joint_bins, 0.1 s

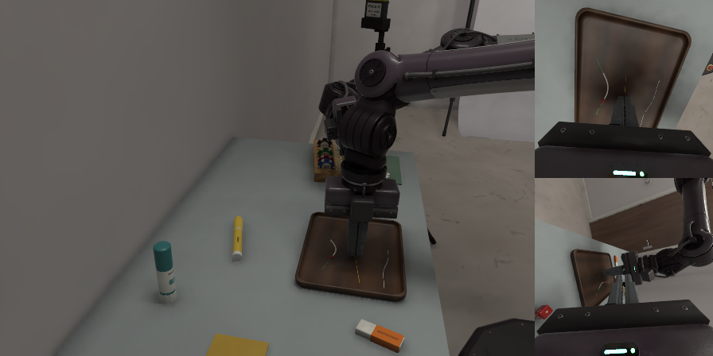R joints 88 8 -114 48 24 65 -159, 591 153 132, -30 93 -19, 11 24 97, 4. L joints 117 36 -131 74 -72 27 -139, 581 311 27, -1 -1 -100, -99 -10 1, 1. Torso joints 573. Camera 591 947 462, 19 -87 -44, -98 -22 0

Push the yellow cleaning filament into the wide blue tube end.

128 128 128 128 128 128 128 12 128 123 128 117 120 140 127 11 128
